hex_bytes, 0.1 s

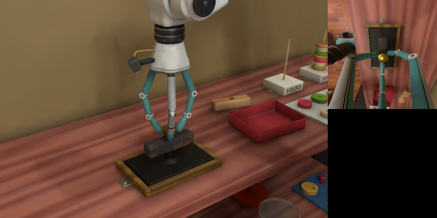R 10 430 750, 0 100 0, -8 0 100, 29, tips 0 -17 200, 19 11 199, -20 12 199. Camera 526, 0 45 89, 100 0 0

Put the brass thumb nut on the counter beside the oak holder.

7F57FA7FF8017FF69CED1800800800800800800800800800
